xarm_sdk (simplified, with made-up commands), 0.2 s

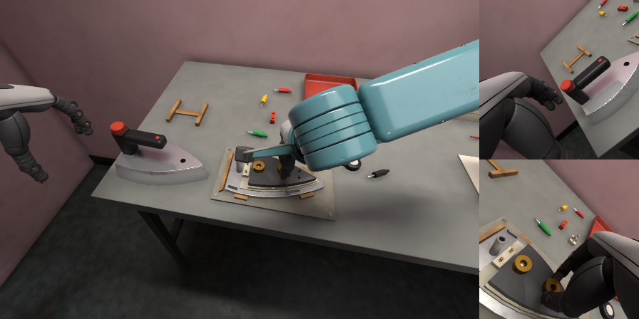R 472 -123 851, 0 1 -100, 97 -25 -1, 8, tips 16 31 124, 16 63 125, 6 45 63. L 480 245 937, 0 0 -100, -96 29 0, 84, tips 15 3 124, 24 -96 125, 7 -97 125. Base. Camera 214 -8 1202, 63 -7 -77, -10 -99 0
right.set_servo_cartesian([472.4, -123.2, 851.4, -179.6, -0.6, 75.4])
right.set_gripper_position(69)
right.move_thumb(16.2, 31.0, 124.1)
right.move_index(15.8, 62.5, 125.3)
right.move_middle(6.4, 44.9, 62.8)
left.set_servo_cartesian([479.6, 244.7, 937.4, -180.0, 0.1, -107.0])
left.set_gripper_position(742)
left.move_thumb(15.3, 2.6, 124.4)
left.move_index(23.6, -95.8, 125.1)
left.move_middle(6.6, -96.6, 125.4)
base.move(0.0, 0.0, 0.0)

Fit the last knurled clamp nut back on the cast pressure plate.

right.set_servo_cartesian([472.4, -123.7, 850.4, -179.8, -0.1, 46.9])
right.set_gripper_position(0)
right.move_thumb(16.9, 44.9, 119.4)
right.move_index(18.5, 46.8, 120.5)
right.move_middle(6.3, 45.0, 62.9)
left.set_servo_cartesian([479.7, 244.5, 937.8, -179.9, 0.1, -107.0])
left.set_gripper_position(743)
left.move_thumb(15.2, 3.3, 124.5)
left.move_index(23.7, -95.9, 125.1)
left.move_middle(6.5, -96.8, 125.1)
base.move(-0.1, -0.1, 0.0)
